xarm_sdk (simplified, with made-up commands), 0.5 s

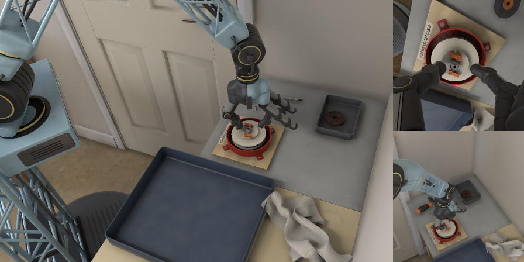R 641 -221 84, 0 0 -100, 88 -47 0, 43, tips 0 -34 176, 30 124 157, 0 32 178, -30 121 160. Base. Camera 276 -908 936, 19 65 -74, 90 -42 -14
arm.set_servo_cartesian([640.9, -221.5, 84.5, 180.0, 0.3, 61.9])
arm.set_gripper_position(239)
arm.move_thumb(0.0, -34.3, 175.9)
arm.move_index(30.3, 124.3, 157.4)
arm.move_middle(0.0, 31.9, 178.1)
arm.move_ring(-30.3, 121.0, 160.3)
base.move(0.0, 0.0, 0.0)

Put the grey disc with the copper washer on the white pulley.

arm.set_servo_cartesian([725.3, -188.1, 110.7, 179.9, 0.3, 84.0])
arm.set_gripper_position(165)
arm.move_thumb(0.0, -27.1, 174.7)
arm.move_index(30.3, 124.3, 156.4)
arm.move_middle(0.0, 22.9, 176.7)
arm.move_ring(-30.3, 124.5, 157.8)
base.move(-0.2, 0.0, 0.0)
